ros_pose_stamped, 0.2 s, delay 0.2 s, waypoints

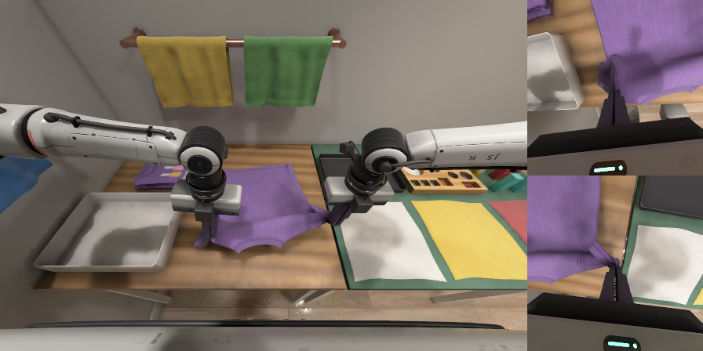R 371 -201 876, 0 0 -100, 0 -100 0, 3. L 329 134 895, -10 16 -98, -1 -99 -16, 3. Base. Head 0 50. Camera 147 0 1337, 64 0 -77, 0 -100 0
right_pose: {position: {x: 0.3710, y: -0.2011, z: 0.8764}, orientation: {x: 1.000, y: 0.001, z: 0.000, w: 0.002}}
right_gripper: {position: 0.0033}
left_pose: {position: {x: 0.3289, y: 0.1336, z: 0.8950}, orientation: {x: -0.996, y: -0.001, z: 0.051, w: 0.078}}
left_gripper: {position: 0.0026}
base: {forward: 0.0000, left: 0.0000, turn_left: 0.000}
head: {pan: 0.001, tilt: 0.872}

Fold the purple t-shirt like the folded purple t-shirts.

right_pose: {position: {x: 0.3610, y: -0.2276, z: 0.8649}, orientation: {x: 1.000, y: 0.002, z: 0.004, w: -0.001}}
right_gripper: {position: 0.0016}
left_pose: {position: {x: 0.3152, y: 0.1035, z: 0.8706}, orientation: {x: -0.996, y: -0.003, z: 0.060, w: 0.065}}
left_gripper: {position: 0.0011}
base: {forward: -0.0005, left: 0.0000, turn_left: 0.000}
